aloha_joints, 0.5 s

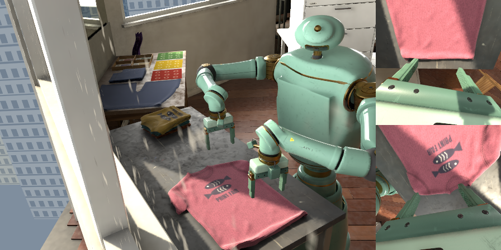R joints 97 32 -88 104 126 -109 29, 467 -109 974, -3 5 -100, 98 -21 -4, 95. L joints 82 43 -67 102 125 -127 -3, 503 220 971, 2 -1 -100, -97 22 -2, 96. Torso joints 300. Base. Camera 1080 864 1676, -39 -80 -47, -88 47 -8
[1.429, 0.756, -1.172, 1.776, 2.180, -2.225, -0.049, 0.87, 1.701, 0.564, -1.534, 1.816, 2.207, -1.898, 0.506, 0.86, 0.300, 0.000, 0.000, 0.000]

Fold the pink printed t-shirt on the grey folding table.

[1.523, 0.780, -1.267, 1.835, 2.259, -2.215, 0.231, 0.90, 1.703, 0.677, -1.496, 1.814, 2.236, -1.997, 0.225, 0.90, 0.300, 0.000, 0.000, 0.000]
